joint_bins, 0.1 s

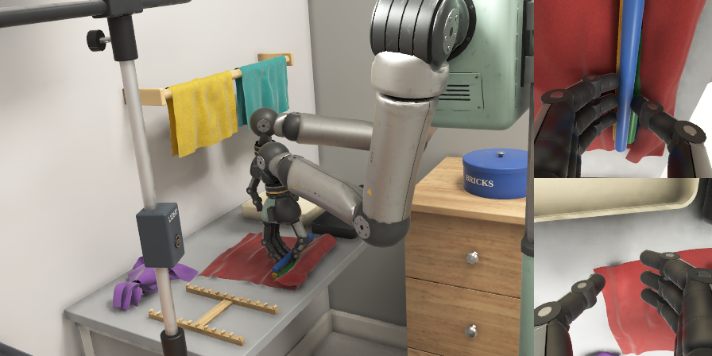R joints 27 -7 -6 75 -21 -99 -151, 613 -107 836, 5 1 -100, -100 0 -5, 36, tips 0 -28 145, 23 26 147, 0 26 147, -23 26 147. L joints 9 -5 -25 91 3 -105 28, 466 38 793, -6 0 -100, -99 -8 6, 11, tips 0 16 145, 23 -13 146, 0 -13 146, -23 -12 147. Torso joints 802. Base. Camera -245 1092 1393, 55 -78 -31, -83 -55 -9

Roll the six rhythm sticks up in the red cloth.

128 128 128 128 128 128 128 73 128 128 128 128 128 128 128 128 128 128 128 128 127 128 128 129 128 128 128 0 128 128 128 128 128 128 128 128 128 128 128 128 128 128 128 128
